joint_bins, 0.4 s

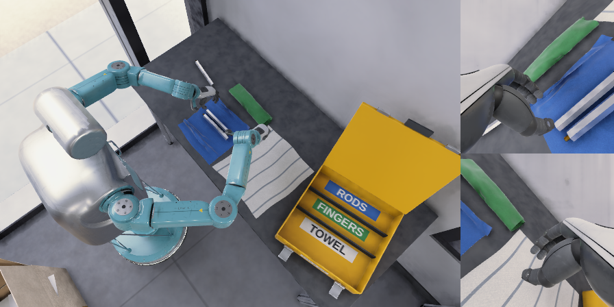R joints 87 42 -83 83 59 -57 39, 648 -234 102, 1 0 -100, 99 15 1, 30, tips 15 24 125, 21 69 125, 4 69 125. L joints 78 20 -77 86 36 -75 65, 610 65 70, 0 -1 -100, -100 2 0, 41, tips 15 -19 124, 22 -74 125, 4 -74 125. Torso joints 263. Base. Camera 230 -642 1339, 21 33 -92, 77 -63 -4

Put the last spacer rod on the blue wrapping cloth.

128 128 128 128 128 128 128 81 128 128 128 128 128 128 128 128 128 129 147 137 104 148 159 82 109 128 128 128 128 128 128 128 128 128 128 128 128 128
